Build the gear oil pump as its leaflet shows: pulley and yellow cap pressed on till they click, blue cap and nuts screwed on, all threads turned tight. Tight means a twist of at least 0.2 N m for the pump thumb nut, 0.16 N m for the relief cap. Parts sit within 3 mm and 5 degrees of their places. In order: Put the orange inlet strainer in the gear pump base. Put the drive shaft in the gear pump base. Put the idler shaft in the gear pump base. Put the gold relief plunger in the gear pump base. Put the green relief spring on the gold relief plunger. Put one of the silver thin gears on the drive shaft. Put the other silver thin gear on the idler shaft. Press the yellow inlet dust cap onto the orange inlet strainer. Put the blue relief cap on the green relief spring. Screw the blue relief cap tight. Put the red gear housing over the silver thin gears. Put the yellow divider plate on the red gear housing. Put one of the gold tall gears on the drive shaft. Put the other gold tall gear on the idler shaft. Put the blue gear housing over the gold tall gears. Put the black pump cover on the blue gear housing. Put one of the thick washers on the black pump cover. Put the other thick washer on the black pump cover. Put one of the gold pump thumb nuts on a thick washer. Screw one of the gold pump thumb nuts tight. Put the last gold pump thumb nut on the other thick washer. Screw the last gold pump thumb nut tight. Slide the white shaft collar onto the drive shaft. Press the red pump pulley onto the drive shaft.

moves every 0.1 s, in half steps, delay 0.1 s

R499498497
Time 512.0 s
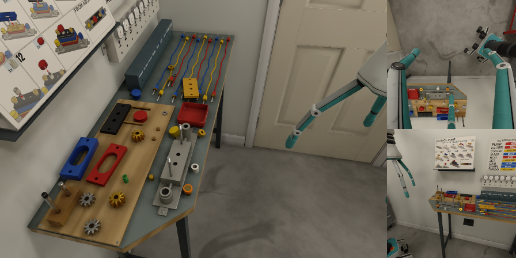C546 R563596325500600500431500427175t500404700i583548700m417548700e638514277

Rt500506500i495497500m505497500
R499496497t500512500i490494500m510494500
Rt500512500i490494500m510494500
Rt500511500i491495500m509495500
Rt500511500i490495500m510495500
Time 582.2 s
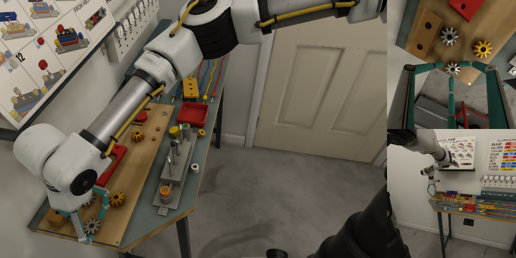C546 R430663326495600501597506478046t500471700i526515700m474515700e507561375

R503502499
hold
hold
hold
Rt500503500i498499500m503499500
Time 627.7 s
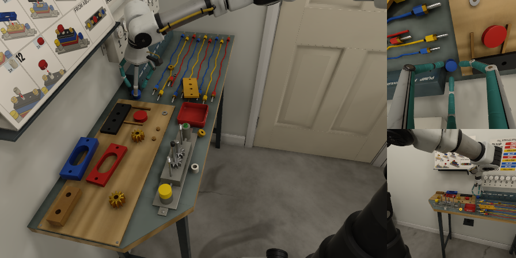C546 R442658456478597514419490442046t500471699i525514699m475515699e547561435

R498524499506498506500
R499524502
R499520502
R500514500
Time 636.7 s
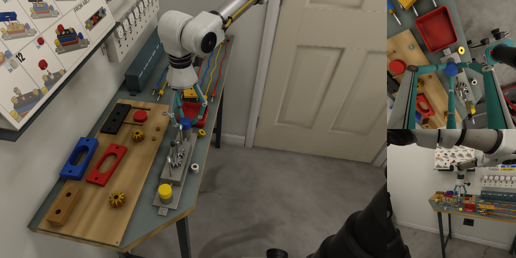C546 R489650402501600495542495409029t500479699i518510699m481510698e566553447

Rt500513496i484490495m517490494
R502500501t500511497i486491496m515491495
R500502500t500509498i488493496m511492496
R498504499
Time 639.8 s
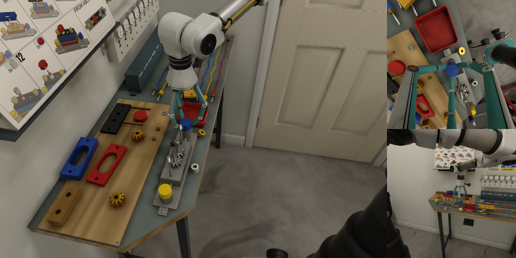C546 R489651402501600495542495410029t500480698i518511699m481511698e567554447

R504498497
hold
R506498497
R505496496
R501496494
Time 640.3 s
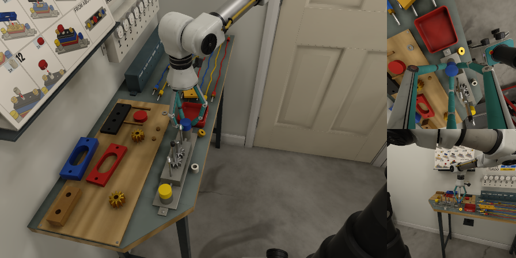C546 R490651402501600495542495410029t500480699i518511699m481511699e567553447

R501500494
R500502496
R500504496t500508498i489493496m512493496
R500506496t500510497i487492495m514492495
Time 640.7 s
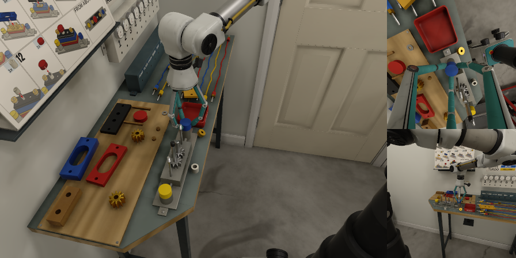C546 R490651402501600495542495409029t500479699i518510699m481510699e567554447

R501504494t500512497i485491495m516491494
R501502494t500514496i482490494m518490494
R498500495
Rt500513496m517490494
R497498494
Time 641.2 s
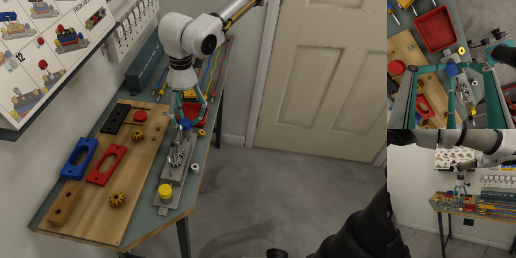C546 R489651402501600495542495409029t500479698i519510699m482510698e566554447

R498496495
R500498496
R502500496
R502502496
hold
R500504496
R497504496
R496500498
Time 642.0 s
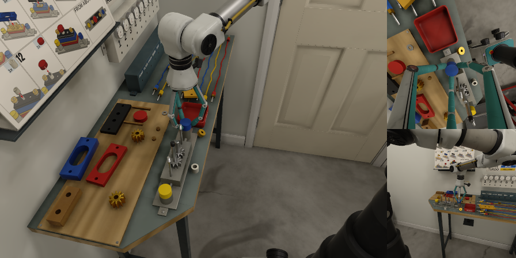C546 R489651402501600495542495409029t500479698i519510699m482510698e566554447

hold
R501500498
R502502496
hold
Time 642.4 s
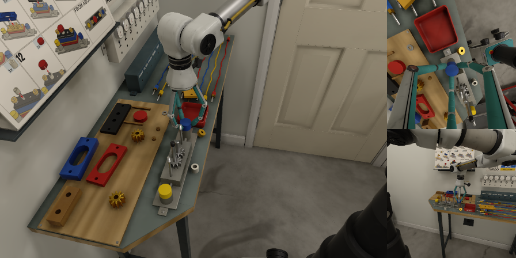C546 R489651402501600495542495409029t500480698i519511699m482511698e566554447

R502504496
hold
R499502497
R499500502
Rt500512497i482488493m517489494
R499498502
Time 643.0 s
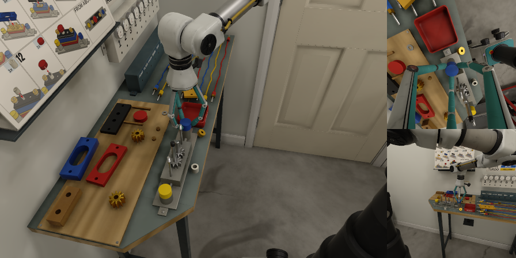C546 R489651402501600495542495409029t500480698i519511699m482511698e566554447

R501498503
R500500500
hold
R501502498
R501504498
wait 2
R504500502
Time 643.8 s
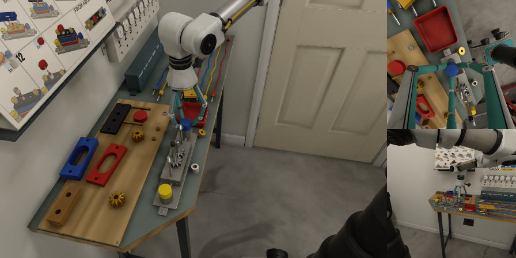C546 R489651402501600495542495409029t500480698i519511699m481511698e567554447

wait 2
R506498501
R504500502
R503502499
hold
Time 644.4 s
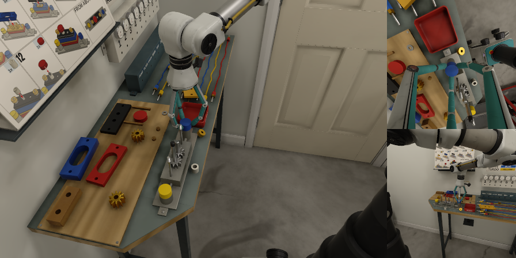C546 R489651402501600495542495410029t500480698i518511699m481511699e567554447

R503504499m519489493
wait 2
R505502498
R508502498
R507500499
R506498497
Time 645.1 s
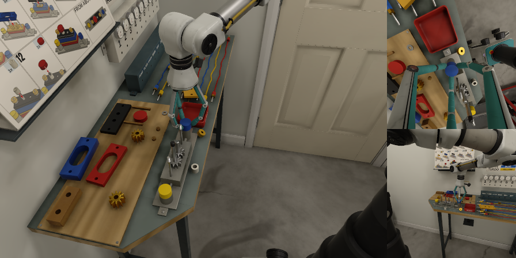C546 R490651402500600495542495410029t500479698i518510698m481511699e567554447

R506500497
R506502497
R505504498
R504504497
R504506497i484489494m520490493
hold
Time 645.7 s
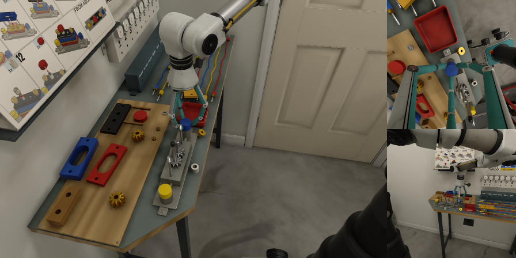C546 R490651402500600495542495409029t500479698i518510698m481510699e567554447

R505504496
R506502494
R507502492
R504500493
R502500492
R505502496
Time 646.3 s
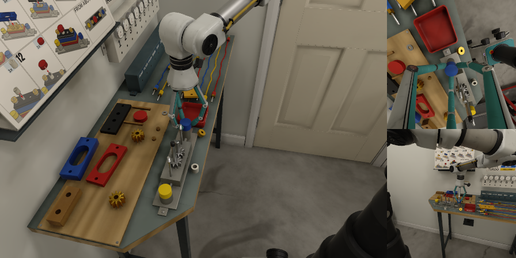C546 R490651402500600495542495409029t500478699i518509698m481510698e567554447

hold
R505504496
R504506497
hold
R503504495
R501502494
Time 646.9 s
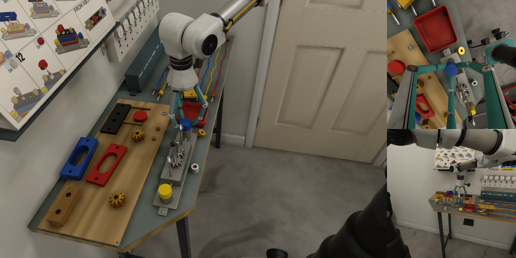C546 R490651402500600495542495409029t500478699i519509698m482510698e567554447

R499502493
R498500495i483491494m518491493
R496498495
R498500495
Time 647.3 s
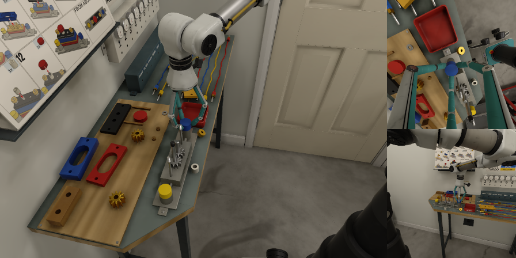C546 R489651402501600495542495409029t500479699i519509698m482510698e566554447

R503502495i481491494m516490494
hold
R503504495
R503506495
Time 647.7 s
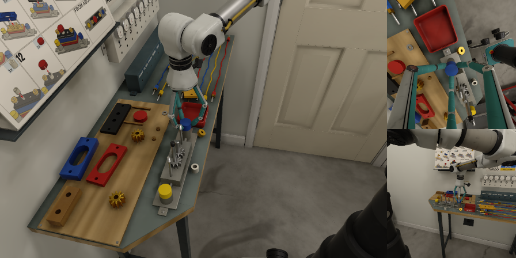C546 R489651402501600495542496409029t500478699i519509698m482510698e566554447

hold
R500504496
R499502497
hold
Rm516489494
R501504498
hold
R501502498
R498500499
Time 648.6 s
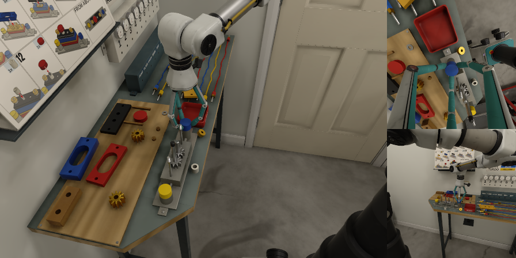C546 R489651402501600495542495409029t500479698i519510699m482510698e566554447

R497500501
R495498502
R496496503m516487493
R500498500
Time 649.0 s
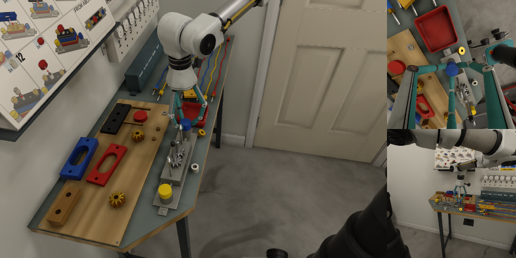C546 R489651402501600495542495409029t500480698i520511699m482511698e566554447

R503500499
R503502499
hold
R501504498
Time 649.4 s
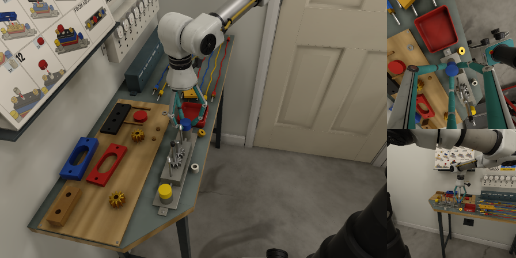C546 R489651402501600495542495410029t500480698i519511699m482511698e567554447

R500504500
R499502502
R498500504
hold
R502502501
R503502499t501510498
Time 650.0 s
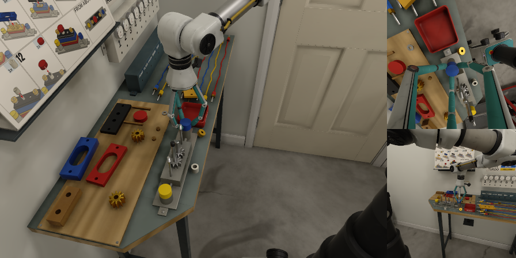C546 R489651402501600495542495410029t500481698i519511699m482512698e567554447

R503504499
hold
R503506499
R502504501
R503502504
R501500507
R503498506
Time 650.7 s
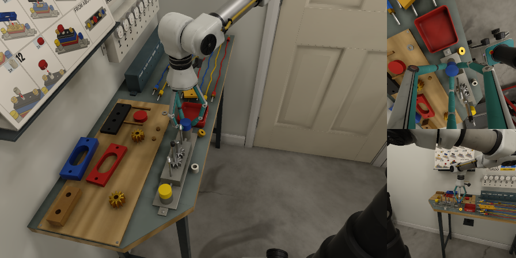C546 R489651402501600495542495410029t500480699i519511699m481511698e567554447

R504498502
R504502497
hold
R503504499
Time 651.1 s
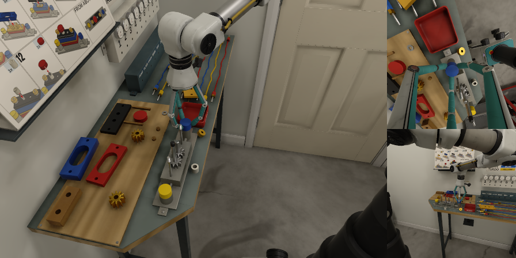C546 R489651402501600495542495410029t500480699i518512699m481511698e567554447

R503504499
Rt501511497m519487493
R505502503
hold
R507500504
R506498501
R505500498
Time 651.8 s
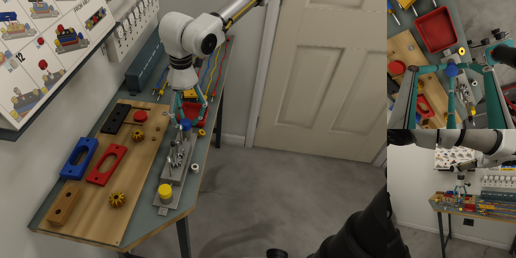C546 R490651402501600495542495410029t500480699i517512699m480511699e568554447

R504502497
R504504497
Rt501511497i484488494m521488492
R504504500
hold
Rm520489493
hold
hold
R501498498500500500500
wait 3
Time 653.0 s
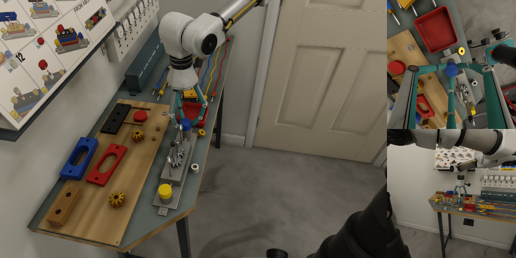C546 R490651402501600495542495409029t500480699i518511699m481511698e567554447

R501498498
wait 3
R503500499500516500500i484487494m521490493
R504504500499534497500t500509498i487489495m518492494
R504504500497558496500t500507498i488490496m515492495
R506504501496578495500t500509498i485491495m516490494
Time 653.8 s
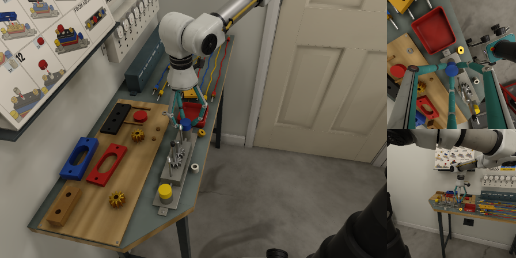C546 R489651402500600494527495404030t500480699i519510699m482512698e568555447

R506504501489600494500t500511497i482490494m517488493
R507504504481614494500i481490493m518487493
R506504506475624491500e539496512
R506504506473626487500
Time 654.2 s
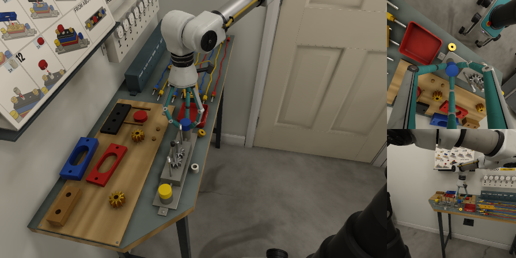C546 R490652402498599486466486407029t500480698i519510699m482512698e572556449

R505504503473626483500
R504504502477626480500
R504502500481626476500m516485493
R504502497486624472500i478491492m515485494
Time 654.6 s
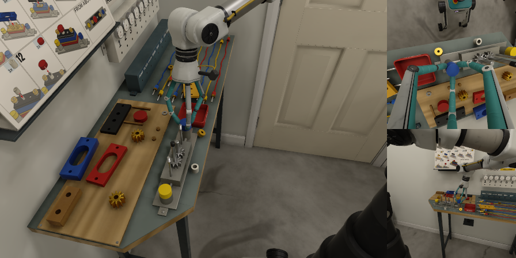C546 R490652403494597476411484457029t500481698i522509700m484513697e577555450

R502502496488624468500e506500501
R502502496490624467500t501511497i476493491m513485495
R502502496490624467500
R504500497490624467500m511486496
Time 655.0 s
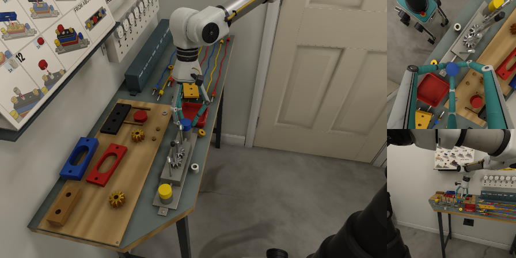C546 R490652402494597475404501528029t500479699i521510700m484511696e577556450

R504500497490624467500
R504500497490624467500e502498501
R505500496492624468500t501514496m512489497
R505500496492624468500
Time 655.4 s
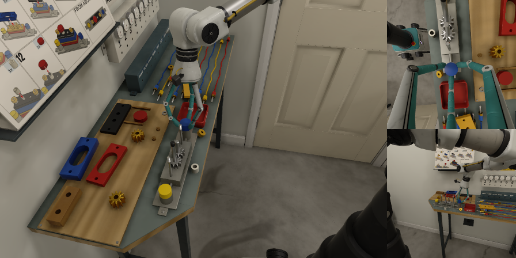C546 R489652403494597476448518584029t500477700i519509698m482508696e577556450

R505500496490624467500
R504500497490624467500t501515495i480494494m514491496
R504500497490624467500
R505500496491616470500t501515495i483493495
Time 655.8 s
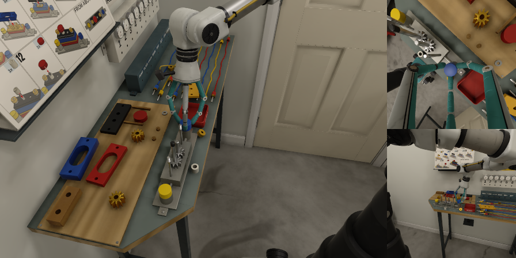C546 R489652402494597476511525596030t500477700i517509697m481508697e578557450

R504500497494584478500
hold
Rt501516495i485492496m516491495
hold
